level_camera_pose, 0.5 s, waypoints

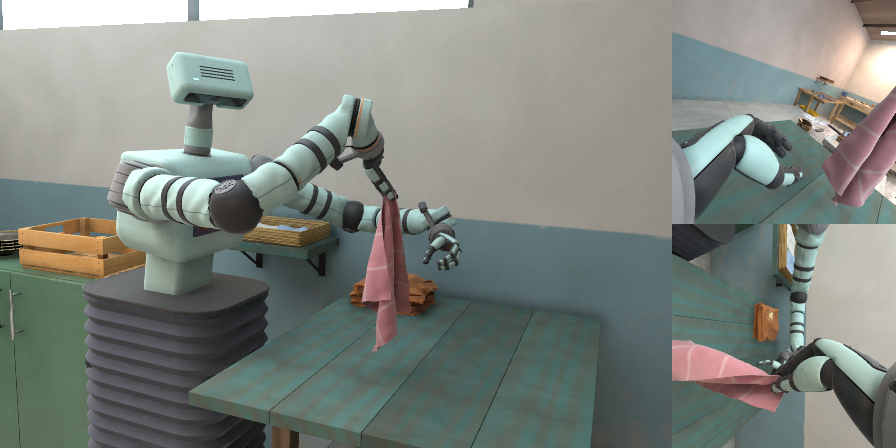R 115 150 1284, 56 83 0, -7 4 100, 0, tips 11 36 106, 18 45 106, 3 41 107. L 236 316 1418, -61 43 -67, -74 0 67, 25, tips 13 -21 105, 18 -58 105, 3 -58 105. Base. Camera 1324, 0 16 99, 100 -3 0
R529537571556583500493504600000t500500500i500500500m500500500 L559579604439543433426500567025t500500500i500500500m500500500 B500500500

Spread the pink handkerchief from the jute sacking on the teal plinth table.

R528537571548584475500528596000t502514496i499493498m501495497 L559579605439543433426500567025t500501500
